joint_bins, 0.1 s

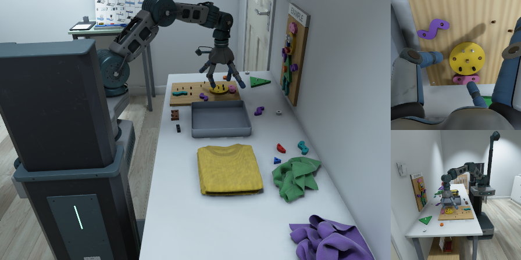R joints 13 45 46 67 0 67 -8, 489 -451 75, 1 0 -100, 65 -76 1, 75, tips 0 -46 157, 124 0 138, 0 47 158, -124 0 138. Torso joints 509. Base. Camera -801 -298 644, 84 -2 -54, -4 -100 -3

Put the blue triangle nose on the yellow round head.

127 139 123 136 130 125 125 86 128 131 128 128 128 128 128 125 128 128 128 128 128 128 128 128
